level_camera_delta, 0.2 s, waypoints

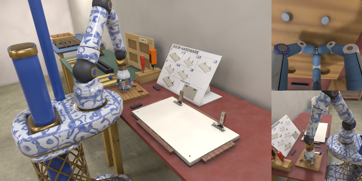R -116 588 1237, 0 100 0, 0 0 100, 9, tips 0 -13 133, 10 6 133, -11 6 133. Base. Camera 610, -3 43 90, 100 8 0

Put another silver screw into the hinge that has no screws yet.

R500500500500500500492t500504500i497498500m504498500 B500500500
